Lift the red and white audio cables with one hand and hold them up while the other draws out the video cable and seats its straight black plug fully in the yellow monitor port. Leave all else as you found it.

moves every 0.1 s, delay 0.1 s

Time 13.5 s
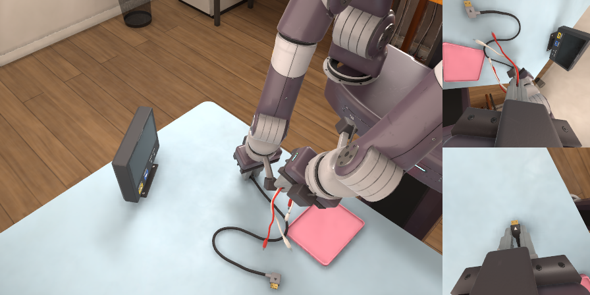C549 R519691397489596525592500540019e544571401 L529642354467580549425446539003e595548344

L504486501498498500500
L502493500
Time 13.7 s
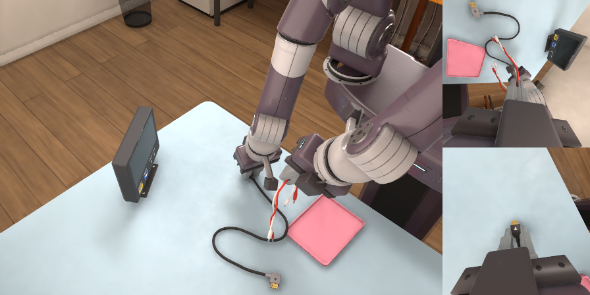C549 R519691397489596525592500540019e544571401 L531636354466582546424447538003e600545346

hold
hold
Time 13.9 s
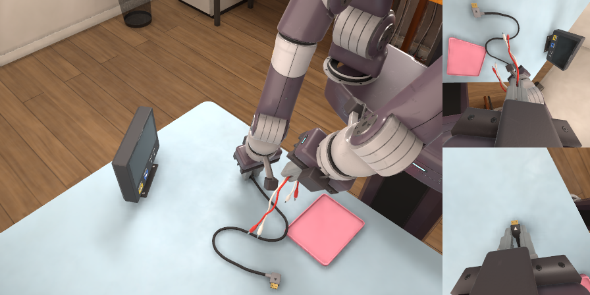C549 R519691397489596525592500540019e544571401 L531635354465582545424447538003e601544346

L501499501
hold
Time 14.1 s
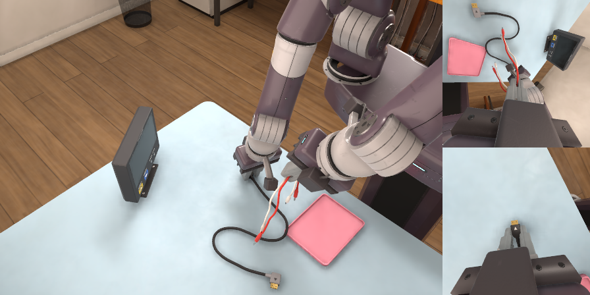C549 R519691397489596525592500540019e544571401 L531635354466582545424447537003e601544346

hold
hold
